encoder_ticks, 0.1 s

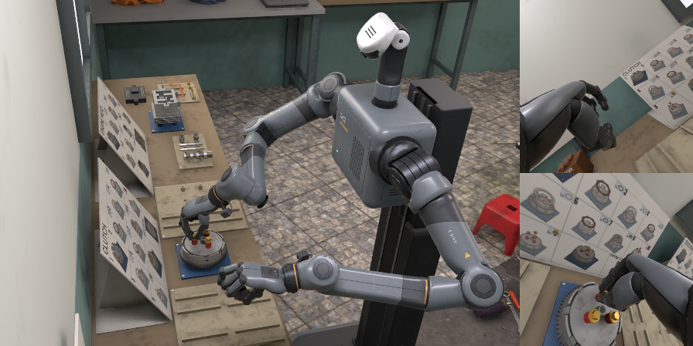R joints 44 32 -65 108 13 -99 97, 553 -41 95, 5 -1 -100, 91 -42 5, 3, tips 17 37 124, 24 55 125, 6 59 126, -14 43 57. L joints -24 56 -3 129 -6 -19 57, 529 307 198, 64 -12 -75, -74 14 -66, 13, tips 17 -26 108, 26 -67 110, 6 -44 75, -13 -40 67. Torso joints 711. Base. Camera 731 1221 1154, -23 -80 -55, -97 25 4
2552,2410,1313,3279,2200,916,3152,3,17,37,124,24,55,125,6,59,126,-14,43,57,1777,2687,2011,3514,1982,1836,2695,13,17,-26,108,26,-67,110,6,-44,75,-13,-40,67,711,0,0,2048

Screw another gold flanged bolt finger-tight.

2549,2426,1315,3294,2208,939,3126,4,17,36,124,24,56,125,6,60,126,-14,43,58,1776,2687,2011,3515,1982,1835,2695,13,17,-26,108,26,-67,109,6,-44,75,-13,-40,66,711,0,0,2048
